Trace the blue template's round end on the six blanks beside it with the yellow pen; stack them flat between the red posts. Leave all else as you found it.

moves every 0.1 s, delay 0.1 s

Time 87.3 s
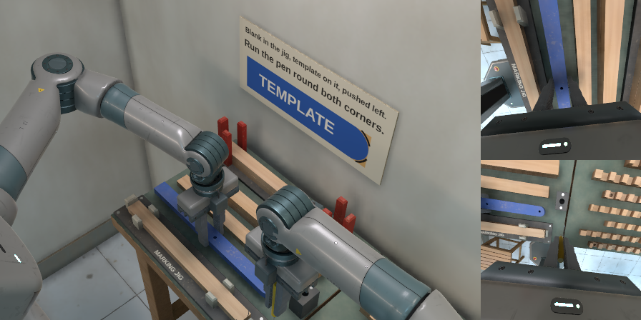C546 R516734383498600499567500425012e571669318 L483761442500600500574500567033e406677475

L500507499
hold
hold
L499500498500500500511
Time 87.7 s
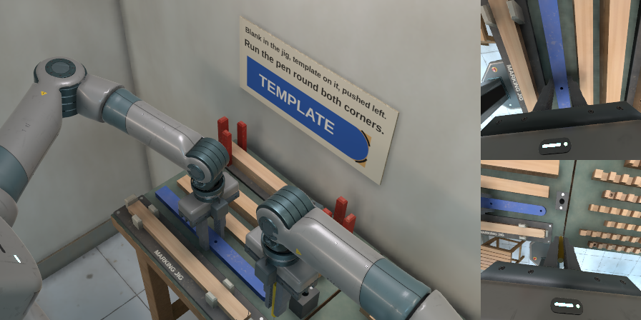C546 R516734383498600499567500425012e571669318 L483764442500600501574500567033e407679475

hold
L500499499
hold
L500497499
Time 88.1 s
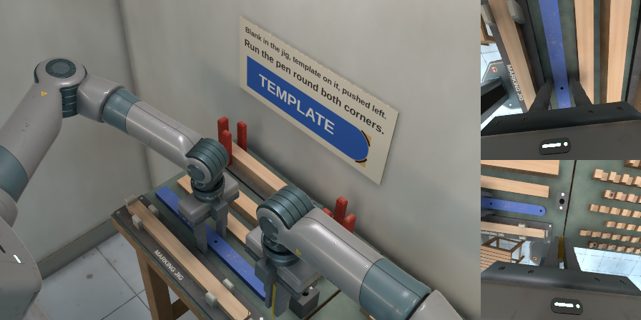C546 R516734383498600499567500425012e571669318 L483765442500600501574500567044e407679475

L499491499
Re500500500 L498484498e500489500
L492474492
L484469484
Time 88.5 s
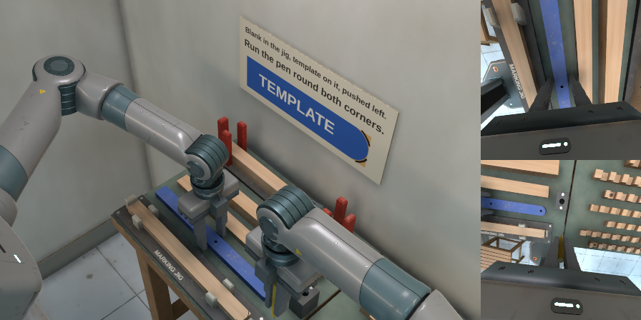C546 R516734383498600499567500425012e571669318 L483761442500600501574500567044e407678475

L472476473
L464488467
L466504469
L474515476
